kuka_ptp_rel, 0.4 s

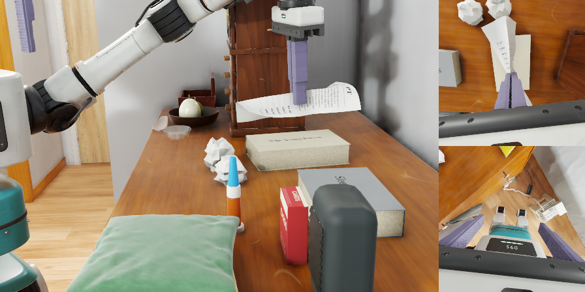R joints 149 1 -91 60 -35 115 -108, 304 23 251, 0 0 -100, 0 -100 0, 128. L joints -37 133 45 49 -67 109 -129, 472 524 123, 0 7 -100, -86 51 4, 2. Torso joints 360. Camera 1002 -220 301, -68 68 -29, 71 70 -3

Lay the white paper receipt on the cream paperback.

R: PTP_REL {A1 -0.03, A2 -0.04, A3 -0.02, A4 -0.07, A5 -0.03, A6 0.02, A7 -0.04}
L: PTP_REL {A1 -0.60, A2 0.38, A3 -0.11, A4 -1.56, A5 -0.20, A6 -0.01, A7 -2.33}
L: GRIP(0.0)
